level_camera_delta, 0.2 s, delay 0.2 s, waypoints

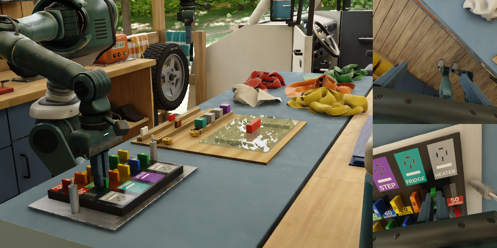R -198 390 910, 0 100 0, -48 0 -88, 8. L 4 201 1916, 0 100 0, -3 0 -100, 110. Base. Camera 435, -1 29 96, 100 3 0

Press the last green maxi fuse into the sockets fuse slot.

R500499500501499500517 L500500500 B500500500
